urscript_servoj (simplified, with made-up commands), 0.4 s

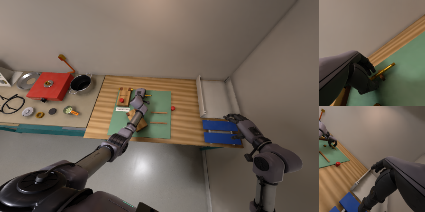R joints 2 34 126 52 -65 -12, 500 -276 1148, 28 19 -94, 77 54 34, 96, tips 15 -12 123, 26 105 124, 5 106 125, -16 106 122, -40 102 103. L joints 21 4 50 -36 -21 48, 636 348 892, 29 10 -95, -90 -31 -31, 26, tips 15 -26 124, 22 -67 125, 5 -67 125, -11 -40 66, -27 -37 60. Torso joints 708. Base. Camera 217 24 1720, 40 17 -90, 38 -92 0
right: servoj([0.0382, 0.5965, 2.1957, 0.9144, -1.1367, -0.2103])
right: rq_move(0)
right: set_thumb([0.015, -0.012, 0.123])
right: set_index([0.026, 0.105, 0.124])
right: set_middle([0.005, 0.106, 0.125])
right: set_ring([-0.016, 0.106, 0.122])
right: set_little([-0.040, 0.102, 0.103])
left: servoj([0.3583, 0.0684, 0.8685, -0.6267, -0.3710, 0.8297])
left: rq_move(187)
left: set_thumb([0.015, -0.026, 0.124])
left: set_index([0.022, -0.067, 0.125])
left: set_middle([0.005, -0.067, 0.125])
left: set_ring([-0.011, -0.040, 0.066])
left: set_little([-0.027, -0.037, 0.060])
set_torso([0.708])
set_base([0.000, 0.000, 0.0000])

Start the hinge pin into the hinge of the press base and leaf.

left: servoj([0.3578, 0.0676, 0.8721, -0.6313, -0.3776, 0.8263])
left: rq_move(204)
left: set_thumb([0.015, -0.031, 0.124])
left: set_index([0.021, -0.062, 0.125])
left: set_middle([0.005, -0.062, 0.125])
left: set_little([-0.027, -0.037, 0.059])
